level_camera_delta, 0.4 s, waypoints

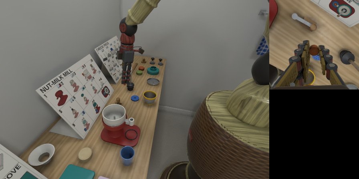R -45 391 662, -7 100 1, -36 -3 93, 20. Base. Camera 574, 2 57 82, 100 -3 0

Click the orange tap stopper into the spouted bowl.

R549493353498542499489
